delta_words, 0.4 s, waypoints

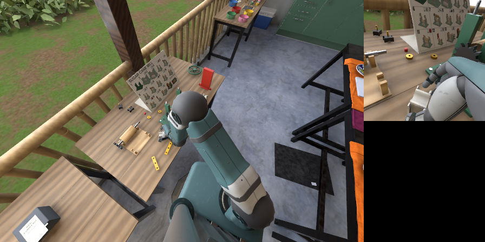R -144 804 347, -54 84 -4, -5 1 100, 37, tips 15 11 124, 15 82 126, 7 44 74. Base. Head 26 61. Camera 1623, 0 87 49, 100 0 0

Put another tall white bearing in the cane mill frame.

R up 45 near 1 tipaway 0 close 1t500500500m500500500
